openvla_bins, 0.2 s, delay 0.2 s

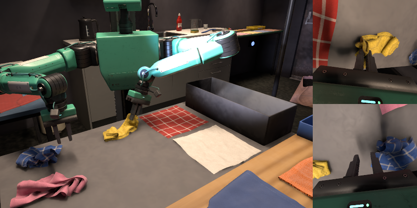R -339 128 854, 3 91 40, -88 22 -43, 28. L -108 64 1074, -30 95 8, -67 -15 -73, 6. Base. Camera 534, -2 -92 -40

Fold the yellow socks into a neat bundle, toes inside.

128 128 128 128 128 128 65 120 123 118 135 134 123 14 128 128 128
